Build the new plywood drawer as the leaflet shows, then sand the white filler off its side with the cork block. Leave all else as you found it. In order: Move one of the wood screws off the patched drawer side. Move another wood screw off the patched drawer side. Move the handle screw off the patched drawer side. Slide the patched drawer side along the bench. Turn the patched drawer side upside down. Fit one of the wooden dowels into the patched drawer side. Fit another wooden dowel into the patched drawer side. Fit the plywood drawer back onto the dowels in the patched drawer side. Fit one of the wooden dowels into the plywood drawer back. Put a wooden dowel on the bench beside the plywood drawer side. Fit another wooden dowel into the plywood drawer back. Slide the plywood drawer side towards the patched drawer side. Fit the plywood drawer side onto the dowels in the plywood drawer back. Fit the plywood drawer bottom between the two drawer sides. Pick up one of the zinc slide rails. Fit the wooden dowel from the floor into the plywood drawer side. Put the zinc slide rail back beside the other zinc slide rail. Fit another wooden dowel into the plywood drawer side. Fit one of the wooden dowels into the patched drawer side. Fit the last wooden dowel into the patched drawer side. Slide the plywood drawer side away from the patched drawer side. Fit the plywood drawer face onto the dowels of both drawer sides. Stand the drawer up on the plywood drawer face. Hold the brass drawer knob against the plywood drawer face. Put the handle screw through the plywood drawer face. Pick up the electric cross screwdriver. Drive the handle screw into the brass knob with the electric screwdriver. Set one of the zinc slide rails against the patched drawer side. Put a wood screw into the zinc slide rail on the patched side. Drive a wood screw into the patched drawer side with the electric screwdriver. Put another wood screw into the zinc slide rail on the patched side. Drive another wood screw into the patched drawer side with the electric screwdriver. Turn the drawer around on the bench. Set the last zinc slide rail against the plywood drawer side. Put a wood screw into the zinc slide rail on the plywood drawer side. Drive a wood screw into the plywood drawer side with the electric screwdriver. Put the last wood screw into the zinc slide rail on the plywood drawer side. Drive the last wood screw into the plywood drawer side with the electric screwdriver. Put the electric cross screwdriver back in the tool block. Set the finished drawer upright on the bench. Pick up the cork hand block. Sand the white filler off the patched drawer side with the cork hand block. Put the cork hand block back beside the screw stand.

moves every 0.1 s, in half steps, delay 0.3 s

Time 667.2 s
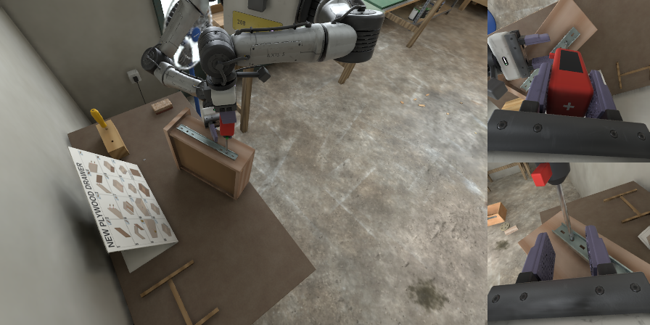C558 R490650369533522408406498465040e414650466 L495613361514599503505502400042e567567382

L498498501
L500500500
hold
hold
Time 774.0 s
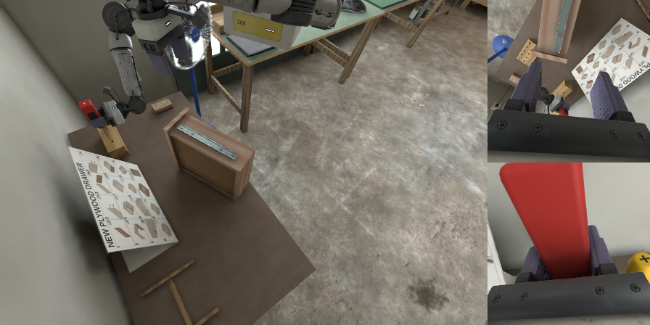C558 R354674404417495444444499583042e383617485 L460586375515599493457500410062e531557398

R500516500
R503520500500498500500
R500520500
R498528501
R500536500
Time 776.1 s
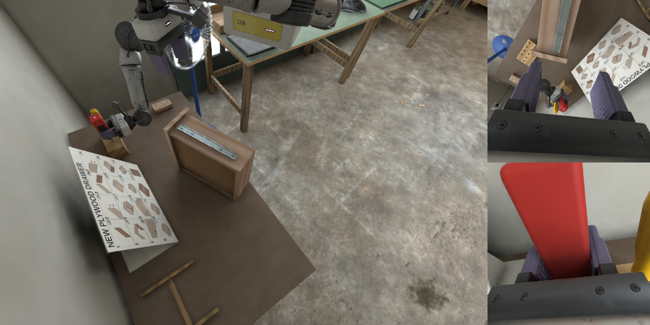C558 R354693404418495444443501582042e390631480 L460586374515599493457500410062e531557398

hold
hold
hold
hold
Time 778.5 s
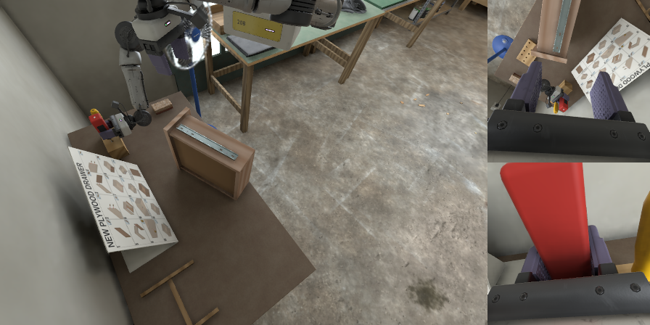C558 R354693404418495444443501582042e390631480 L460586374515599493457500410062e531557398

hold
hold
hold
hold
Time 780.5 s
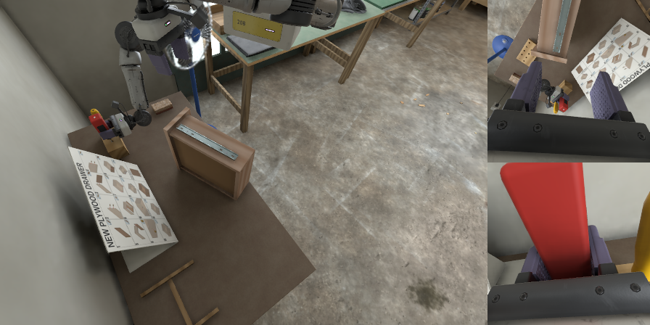C558 R354693404418495444443501582042e390631480 L460586374515599493457500410062e531557398

hold
hold
hold
hold
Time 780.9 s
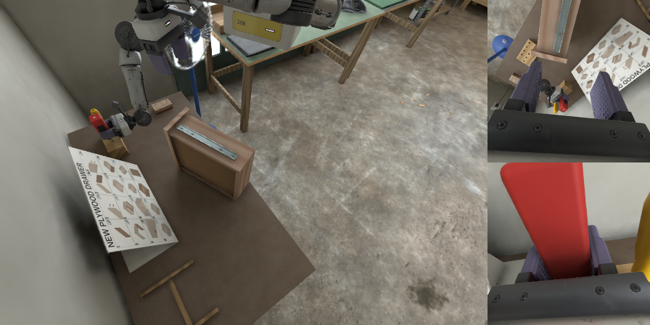C558 R354693404418495444443501582042e390631480 L460586374515599493457500410062e531557398

hold
hold
hold
hold
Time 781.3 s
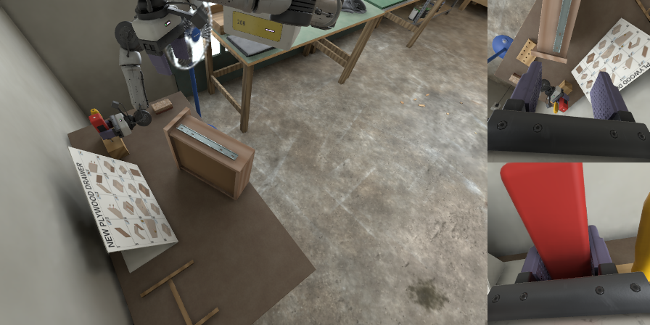C558 R354693404418495444443501582042e390631480 L460586374515599493457500410062e531557398

hold
hold
hold
hold
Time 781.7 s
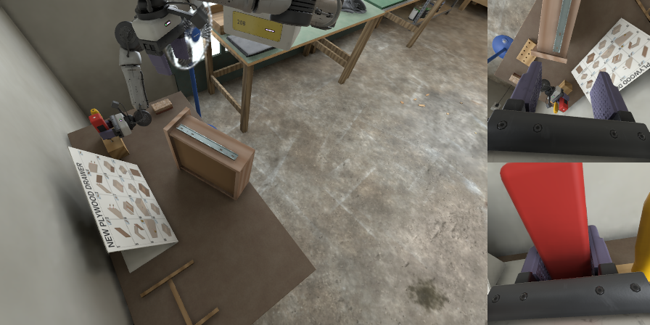C558 R354693404418495444443501582042e390631480 L460586374515599493457500410062e531557398

hold
hold
hold
hold
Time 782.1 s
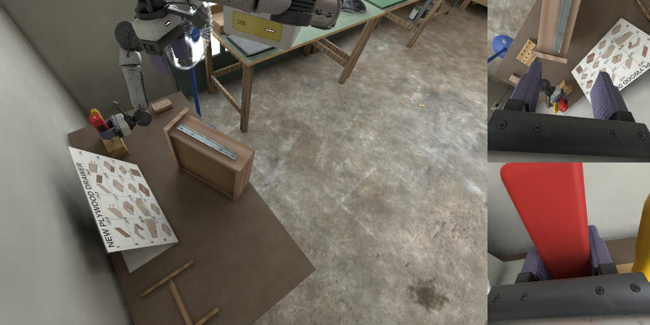C558 R354693404418495444443501582042e390631480 L460586374515599493457500410062e531557398

hold
hold
hold
hold
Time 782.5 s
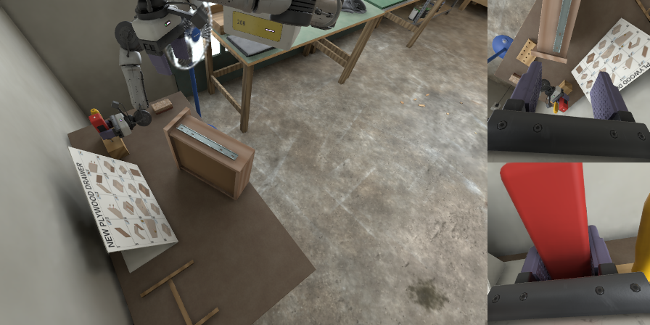C558 R354693404418495444443501582042e390631480 L460586374515599493457500410062e531557398

hold
hold
hold
hold
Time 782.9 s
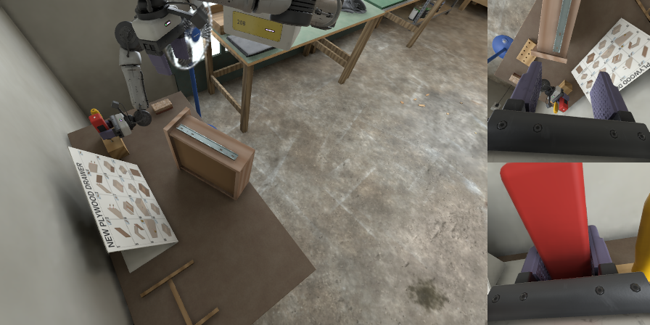C558 R354693404418495444443501582042e390631480 L460586374515599493457500410062e531557398

hold
hold
hold
hold
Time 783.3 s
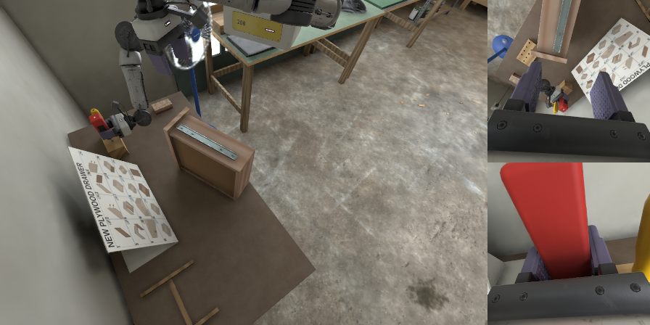C558 R354693404418495444443501582042e390631480 L460586374515599493457500410062e531557398

hold
hold
hold
hold
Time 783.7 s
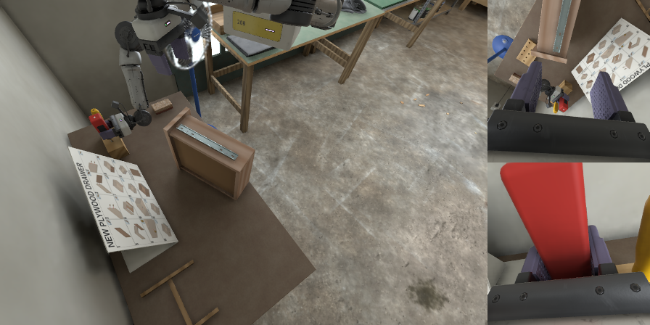C558 R354693404418495444443501582042e390631480 L460586374515599493457500410062e531557398

hold
hold
hold
hold
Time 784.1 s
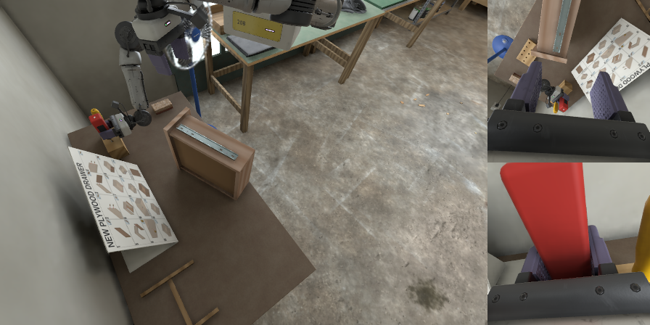C558 R354693404418495444443501582042e390631480 L460586374515599493457500410062e531557398

hold
hold
hold
hold
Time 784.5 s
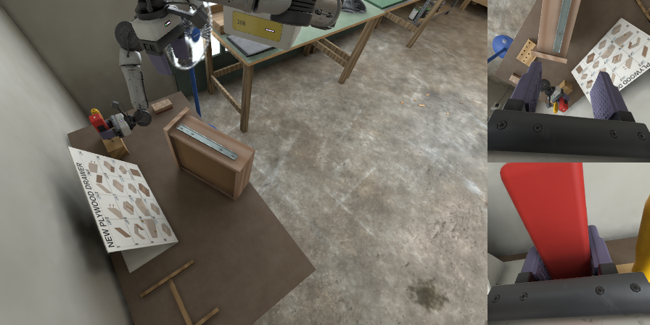C558 R354693404418495444443501582042e390631480 L460586374515599493457500410062e531557398

hold
hold
hold
R501504502501500502528
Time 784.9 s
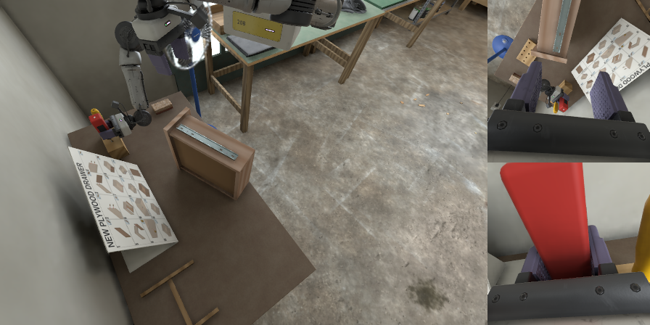C558 R354693404418495444443501582042e390631480 L460586374515599493457500410062e531557398

hold
hold
hold
hold
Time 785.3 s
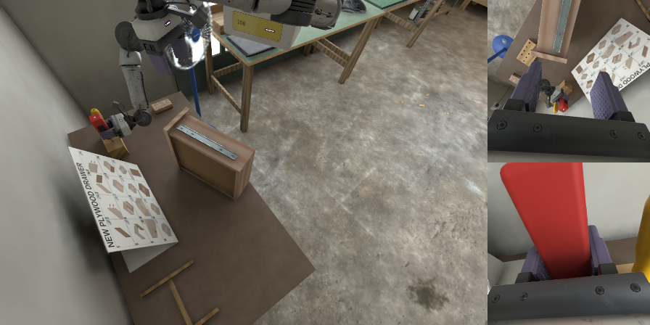C558 R354693404418494444443500582042e390631480 L460586374515599493457500410062e531557398

hold
R500500500
hold
hold
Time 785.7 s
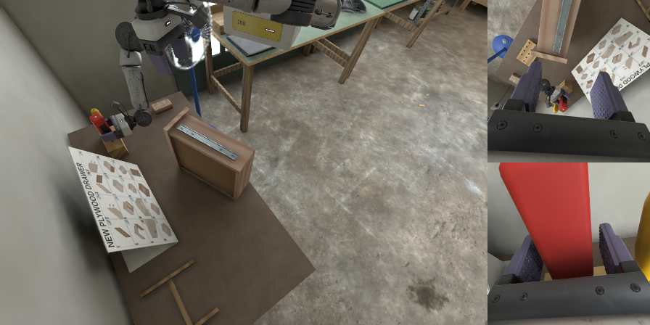C558 R354693404418494444443500582070e391631480 L460586375515599493457500410062e531557398

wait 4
R500502500
hold
hold
hold
R513500508e499494498
R526502515
R540504528
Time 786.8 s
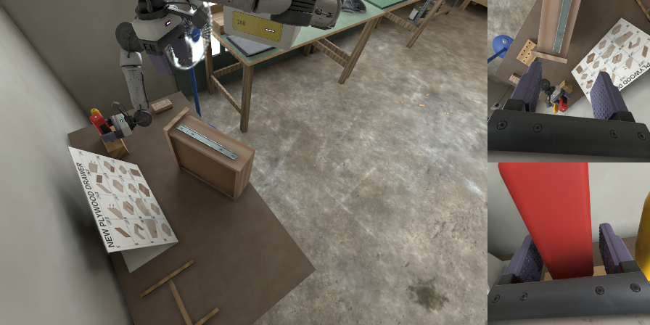C558 R354694404418494444443500582070e391631480 L460586375515599493457500410062e531557398

R550504535
R556500536499500498500
R560492531494500495500
R568474522483498487500
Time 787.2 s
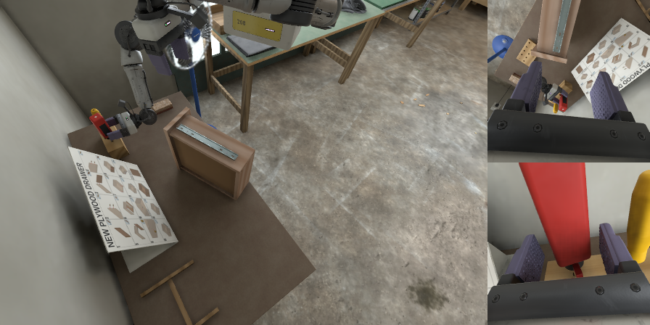C558 R361694408418495443443500582070e390630481 L460586374515599493457500410062e531557398

R575456514473498480500e487484512
R581442505467496475500e489482508
R583434498463496470500e490484507
R583430498460496470500
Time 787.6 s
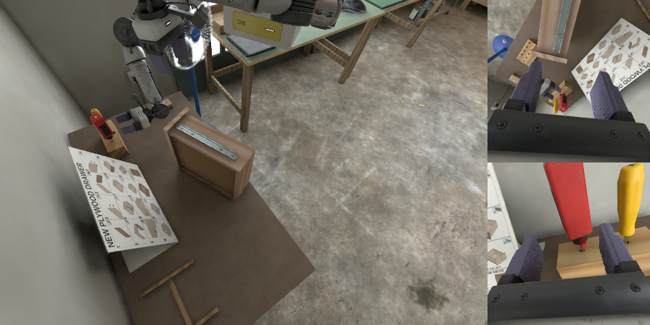C558 R375690414418496443443511582070e388630486 L460586375515599493457500410062e531557398

R586430499460496470500
R586430499460496470500
R586432499460496470500
R586432499460496470500
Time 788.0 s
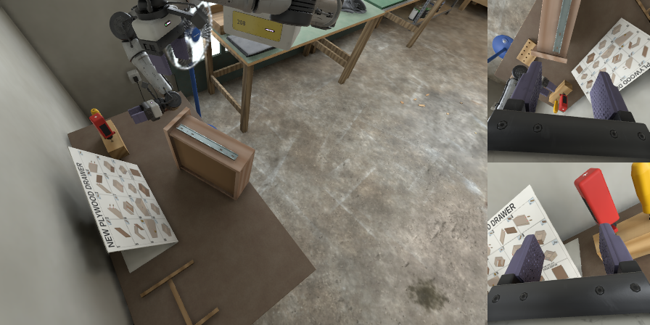C558 R393676415419498442447544573070e385626487 L460586375515599493457500410062e531557398

R586432499460496470500e518536497
R585432497460496470500e525556504
R584432500463496470500e534566502
R586430499461496471500e544570492
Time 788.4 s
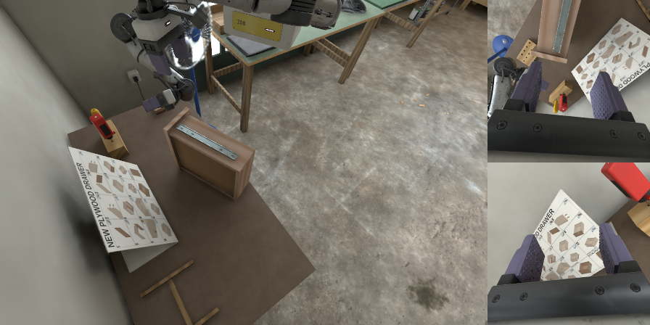C558 R411662415420500440459573554070e386627486 L460586375515599493457500410062e531557398

R586432499460496470500e557576486
R588432498460496470500e570582481
R584434500461496471500e582580477
R569444499468496476500e575564477
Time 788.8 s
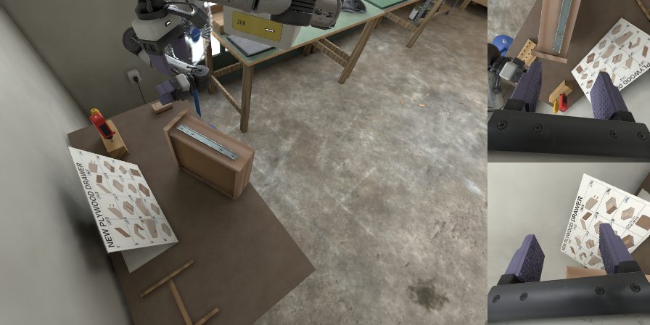C558 R429647415422501437477593530070e393640486 L460586375515599493457500410062e531557398

R549460499478498484500e557542480
R524478499487500492500e531520488
hold
hold
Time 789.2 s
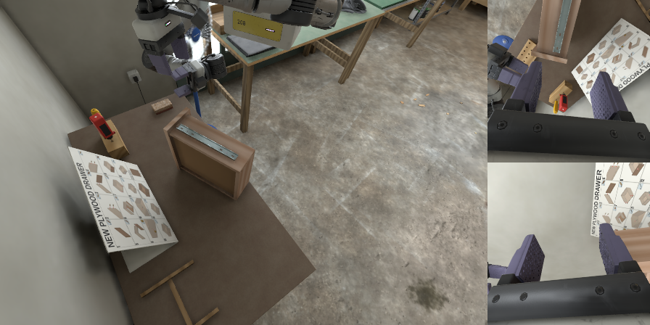C558 R445634415424501435496600506070e409656481 L461586375515599493457500410062e531557398

hold
B500500501
B500500509
B500500525
